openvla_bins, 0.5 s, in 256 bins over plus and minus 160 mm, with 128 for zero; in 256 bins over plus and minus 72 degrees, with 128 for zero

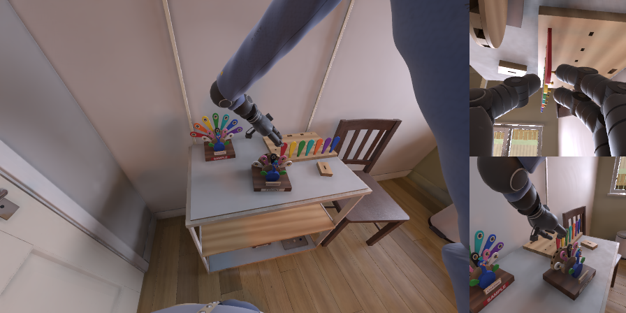R 205 -73 732, 68 45 58, -20 -65 73, 16, tips 0 -20 176, 15 19 178, -15 18 178. Base. Camera 1335, 0 -75 -66

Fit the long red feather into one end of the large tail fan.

129 129 129 130 130 129 26 128 128 128 128 128 128 128 128 128 128 128 128
